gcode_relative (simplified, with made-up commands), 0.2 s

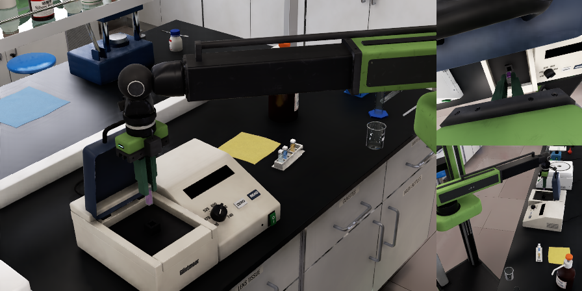R 138 832 1020, 0 0 -100, 55 -84 0, 12. Camera -1068 906 1813, 85 -17 -50, -21 -98 -3

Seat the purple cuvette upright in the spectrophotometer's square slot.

G91 G1 X-0.5 Y0.1 Z-20.7 A0.0 B0.0 C0.0 S8.5
